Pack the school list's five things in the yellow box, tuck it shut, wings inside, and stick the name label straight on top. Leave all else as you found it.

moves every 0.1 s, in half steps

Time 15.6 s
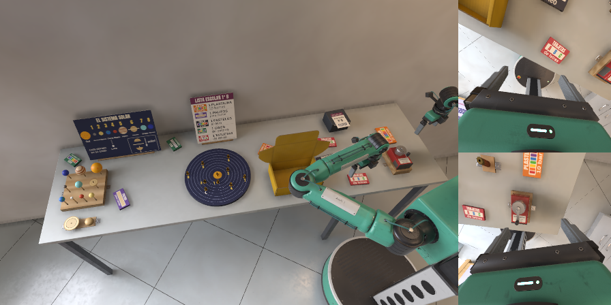C555 R739792484500600499589500545110e829750467 L650808434500600499589501545110e569767394

R500498498 L500498498
L484492500502494504500
L462482503504486508500
R498498496 L438470509508478512500e479470466
L422462513510472516500e477440456
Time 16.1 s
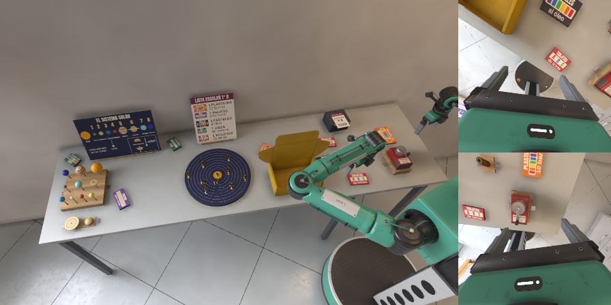C555 R739792484500600499589500545110e829750467 L641804436493600502583505555110e567763390

L414458513510470518500e479440454
L412456513510468520500e481436452
L414460513512468520500e487438454
L414458515512468518500e491446458
L416458513510468518500e493450460
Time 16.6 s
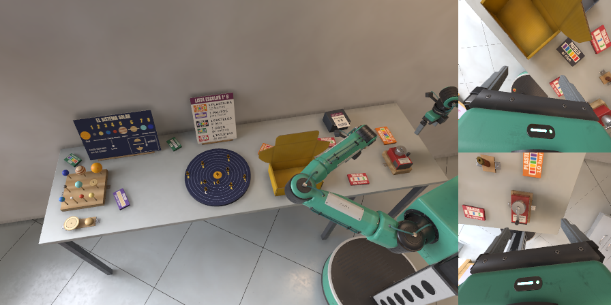C555 R739792484500600499589500545110e829750467 L619794440475597507563511577110e562747378

L412456513510468520500e497448462
L414456513510468520500e503444466
L414456513512468518500e504448468
L414456511512468520500e508448472
L414456511510468520500e510454478
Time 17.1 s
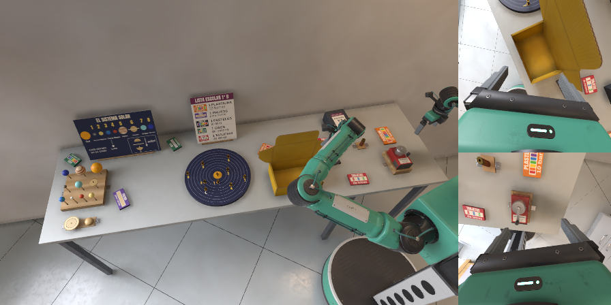C555 R739792484500600499589500545110e829750467 L596783443457590505535512593110e563733368

L416454511510468520500e514452482
L416456511512470518500e512462484
L416454511512470520500e514460486
L414456509512468520500e516464494
L416454509510468520500e514472500
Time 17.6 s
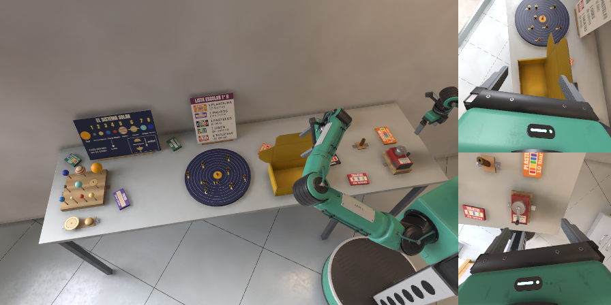C555 R739792484500600499589500545110e829750467 L574771446442581498506506600110e566723363

L418456509510468518500e510484506
L428462507510472516500e508490510
L442470505508480514500
L464480501504488510500
L486490500
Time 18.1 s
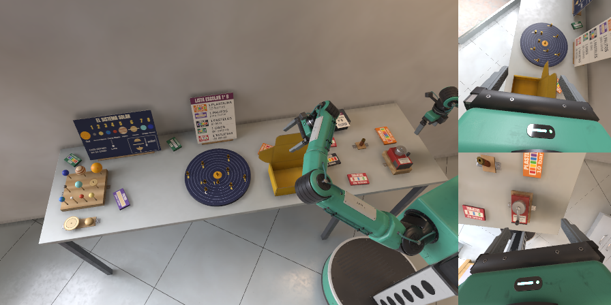C555 R739792484500600499589500545110e829750467 L559764448434574490486500599110e568720364

hold
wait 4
L502498496
hold
hold
R500500500502500500491 L504500500502500500488
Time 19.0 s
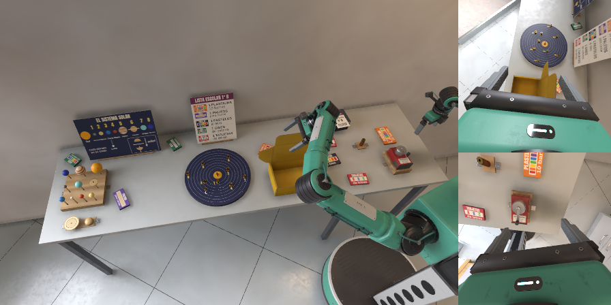C555 R739792484500600499589500545110e829750467 L559764448434574491487500599110e568720364

R494516518504504500500 L518508518502498498500
R487538538506508502500 L535518539502498494500
R483558558508512504500 L557532557500498492500
R479568568510516504500 L571544563500496492500e535508581
R477570572512516504500 L581550557502496492500e537510579
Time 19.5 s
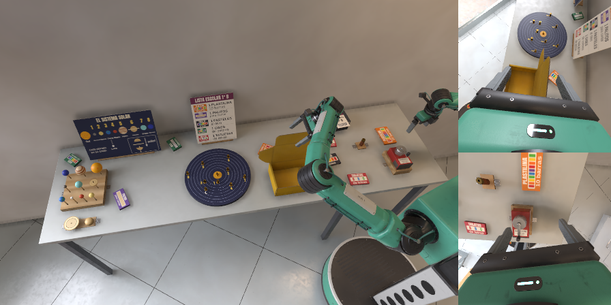C555 R735803495499600505593500538101e826753470 L570770459437577490484500599098e572721377

R477570572512516504500 L583552545502496492500e533514570
R477570572512516504500 L586558533502498490500e527522566
R475570572514516504500 L584564527502498490500e527526562
R475570572514516504500 L582568521502496490500
R477568568512516504500 L582570517502496492500
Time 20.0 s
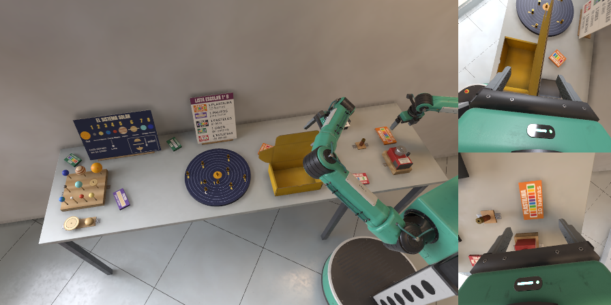C555 R729822514497599515597499524101e819757477 L591786469443582489481500598098e580726393

R483556556510512502500 L582574515502496492500
R487538540508508502500e472504518 L578574515502498490500
R492518520e482500510 L576576513502498490500e529538550
L574578511502496490500e531540550
L572582513502496492500e531544548
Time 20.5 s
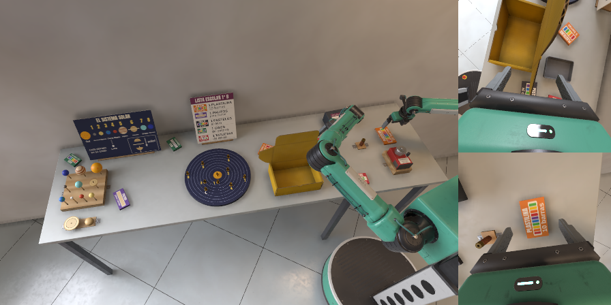C555 R726831523497598520598500518101e814759480 L612806474450586489478500598098e587735407

L568582515502496492500
R498498498 L566586517502496490500
L562580517502498490500
L550566513502498492500
L536546509
